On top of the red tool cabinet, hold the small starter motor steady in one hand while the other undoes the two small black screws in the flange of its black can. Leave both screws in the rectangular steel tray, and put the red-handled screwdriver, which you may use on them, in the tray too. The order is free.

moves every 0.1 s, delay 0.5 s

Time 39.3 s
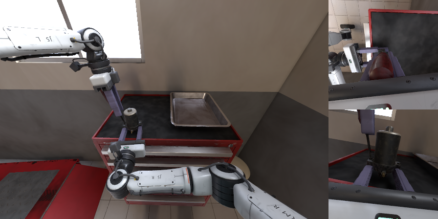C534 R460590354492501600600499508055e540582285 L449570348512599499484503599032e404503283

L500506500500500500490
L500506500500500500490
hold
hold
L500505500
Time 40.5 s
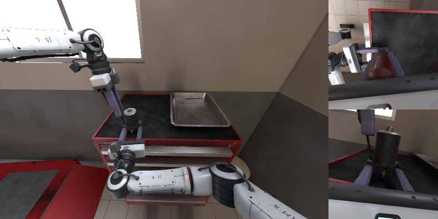C534 R460590354492501600600499508055e540582284 L449570348512599500484502599032e404503282

R501500500500500500540 L498473500503518503500
R500500500500500500540 L499475500504526504500
L500478500504530504500
L501481500504531505500
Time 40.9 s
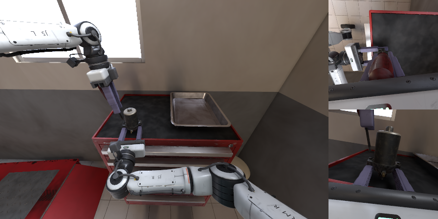C534 R460589354492501600600500508055e540582284 L448563348512599500487502599032e404501282

L505485500504531505500
L508489500504531504500
L511494499503531504500
R500499500 L514498498503532504500e507497500
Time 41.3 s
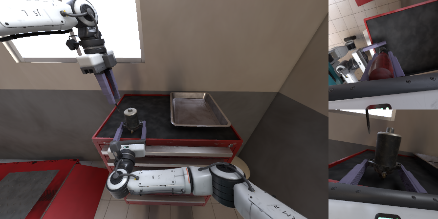C534 R460589354492501600600500508095e540582285 L447552348507600501523497597032e408498282

R501495500 L515500498503532504500
R501488500 L516499497502531504500
R500477500e501488507 L516500498502530503500
R500467500 L514500499502527503500
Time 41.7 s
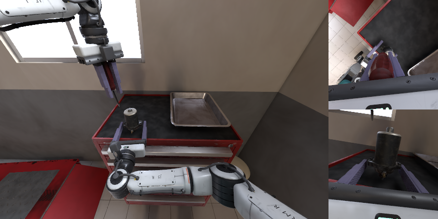C534 R460590354492501600600500508100e540582285 L451548348502600505565495575032e411497282

R500461500 L510500498502520502500
R500459500 L506500499501513502500
R500459500
R500461500501500500465 L501500500500501500500
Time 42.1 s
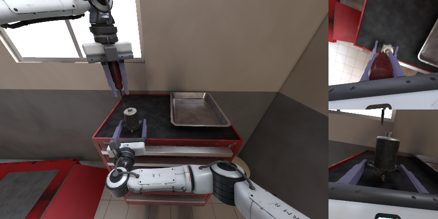C534 R460584354491501600600500509100e541580286 L457547347499600509593498536032e413496283

R500466500
R499473500500500500460
R499482500500500500460
R500489500501500500460
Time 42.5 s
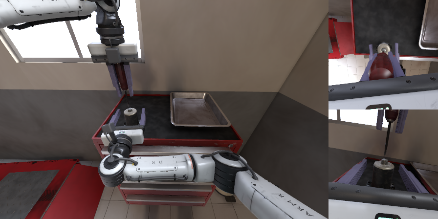C534 R460566354491501600600500509100e540573290 L460547347498599510599500516032e414496283

R501495500500500500460
R501499500500500500460
R500500500500500500464
hold
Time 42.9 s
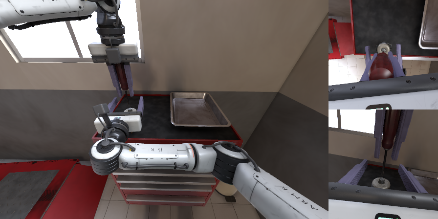C534 R460554354491501600600500509075e539568292 L461548346498599511599500516032e414496283

hold
hold
hold
hold
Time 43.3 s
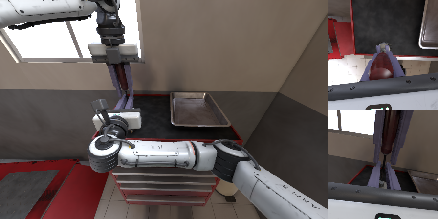C534 R460553354491501600600500509004e539567292 L461548346498599511599500516032e414496283

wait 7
R500502500
hold
hold
hold
L500499500500501500524
hold
L500499500500500500500
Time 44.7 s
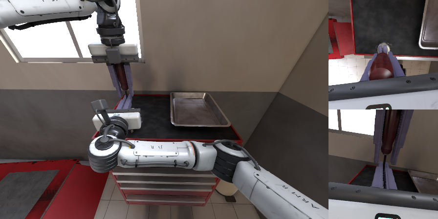C534 R460553354491501600600500509004e539567292 L460548346498599511599500516032e414496283

hold
hold
hold
L500500500
L500499500
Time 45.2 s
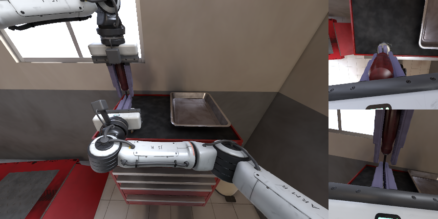C534 R460554354491501600600500509004e539567292 L460548346498599511599500515055e414496283

L500498500500496500500
L500498500499490499500
L500499500498482499500
L499499501498473498500
L499499501498467498500
L500499501497465498500
L500500501497465498500
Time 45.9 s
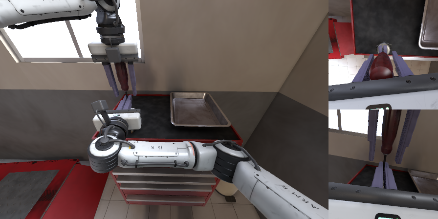C534 R460554354491501600600500509004e539567292 L461547347498599510598500520056e415496283

L500501501497466498500
L500501501498471498500e508498500
L500501501498477498500
L500501501499485499500
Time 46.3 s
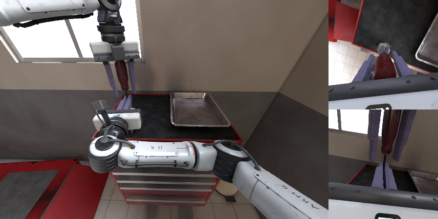C534 R460553354491501600600500509004e539567292 L460547347497600506581499559056e419495284

L500502500
L500502500500498500500
L500501500
hold
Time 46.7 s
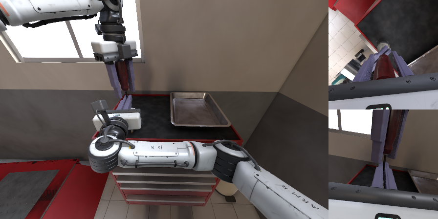C534 R460553354491501600600500509004e539567292 L460546347499600501545500589056e422495285

hold
L500500500
hold
hold
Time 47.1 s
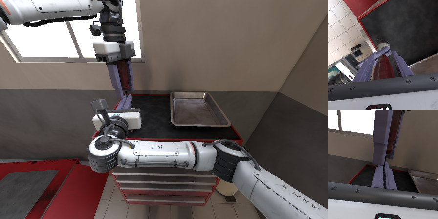C534 R460553354491501600600500509004e539567292 L460547347500600500536500593056e422495285

L500500500500500500460
L500500500500500500460
L500500500500500500460
hold
L500500500500500500460
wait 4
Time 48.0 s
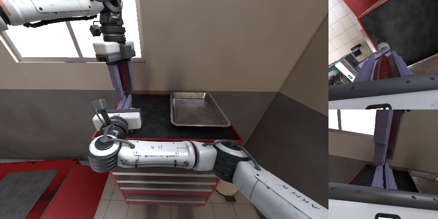C534 R460553354491501600600500509004e539567292 L460547348500600500536500593032e422495285

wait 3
R500500500500500500540
R500500500500500500540
R500500500500500500540
R500500500500500500540
R500500500500500500540
R500500500500500500540
R500500500500500500537
hold
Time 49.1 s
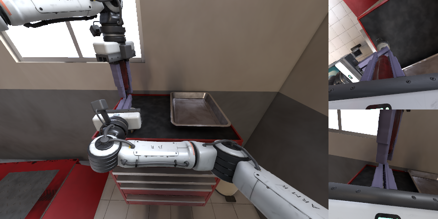C534 R460553354491501600600500509020e539567292 L460547348500600500536500593032e422495285

hold
hold
hold
hold
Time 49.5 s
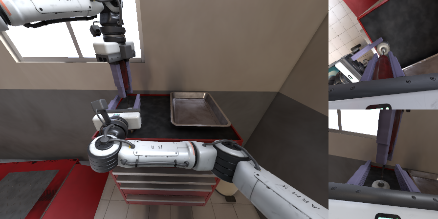C534 R460553354491501600600500509094e539567292 L460547348500600500536500593032e422495285

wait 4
R500503500 L500499500
R500509500 L500498500
R501520500
R501532500
R500540500
R500543500
R500542500
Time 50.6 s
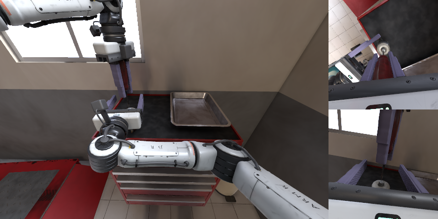C534 R460554354491501600600500509100e539568292 L460547348500600500536500593032e422495285

R500540500
R500535500e499511493 L499499500
R500527500e499507495 L496499500500500499500
R500519500e499505496 L492500500500500497500
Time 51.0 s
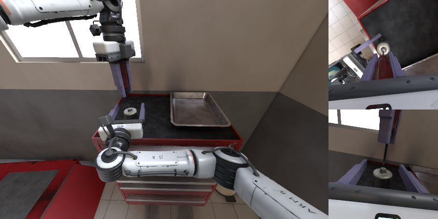C534 R460569354491501600600500509100e541575289 L460547348500600500536500593032e422495285

R500513500 L487500500500501495500
R500507500500500500460 L483499500500501495500
R500502500500500500460 L482499501500500494500
R500500500500500500460 L483501501499500495500
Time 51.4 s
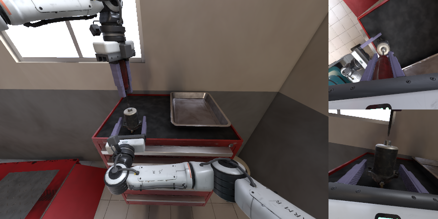C534 R460585354491500600600500509100e541581286 L460547348500600500536500593032e421495285

L485504501499500496500
R500500500500500500481 L489507501500500496500
L492511500500500497500
L495515499
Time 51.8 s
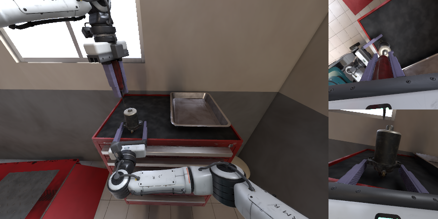C534 R460591354491500600600500509100e541582285 L454547348507600500536497593032e413497283

L499518500
L501519500
R500498500 L501519500
L501517500500500499500
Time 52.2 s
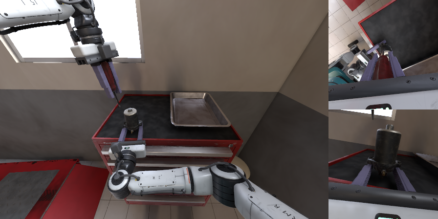C534 R460591354491500600600500509059e541582285 L448550348514599500536495593032e407499282

R500498500 L501515500
R500499500500500500460 L501513500
R500499500500500500460 L502511500
R500500500500500500460 L502509500
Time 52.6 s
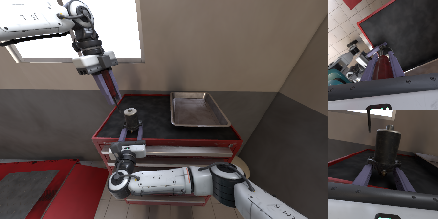C534 R460590354491500600600500509058e541582285 L448558348514599499536496593032e404502282

L502507500
R500500500500500500490 L501505500
R500500500500500500490 L500503500
R500500500500500500490 L500502500
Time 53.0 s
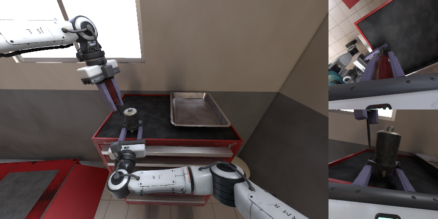C534 R460590354491500600600500509058e541582285 L448564348515599499536495593032e402504283

hold
hold
hold
L500501500
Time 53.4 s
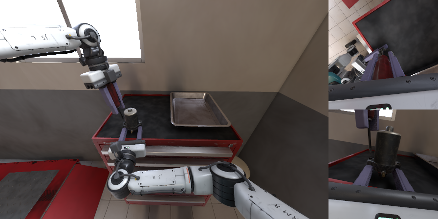C534 R460590354491500600600500509055e541582285 L449567348515599499536495593032e402505283

L501502499
L501502499
L500502500
hold
L500502500
